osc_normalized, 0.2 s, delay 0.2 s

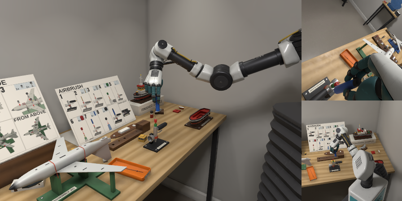R 563 -337 229, 0 0 -100, 24 97 0, 9, tips 15 33 124, 24 59 125, 6 56 125, -10 43 56, -22 42 51. Base. Camera 641 625 538, -5 -95 -31, -100 5 0

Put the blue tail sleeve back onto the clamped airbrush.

[0.012, 0.035, -0.006, 0.000, 0.001, 0.037, 1.00, 0.000, 0.000, 0.000, 0.000, 0.000, 0.000, 0.000, 0.000, 0.000, 0.000, 0.000, 0.000, 0.000, 0.000, 0.000, 0.000, 0.000, 0.000]
